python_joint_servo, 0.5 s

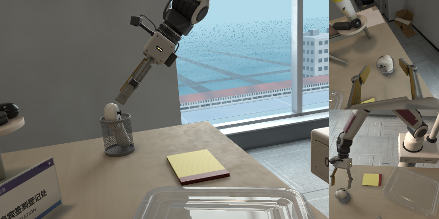R joints 65 37 104 -105 -36 -118, 419 -493 160, 67 -12 -73, -17 -99 0, 98. Camera 469 355 325, -17 -95 -25, -97 20 -10
arm.servo_j([1.139, 0.639, 1.822, -1.839, -0.624, -2.061])
arm.gripper.move(0.098)

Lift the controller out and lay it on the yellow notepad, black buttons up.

arm.servo_j([1.110, 0.692, 1.809, -1.732, -0.599, -2.149])
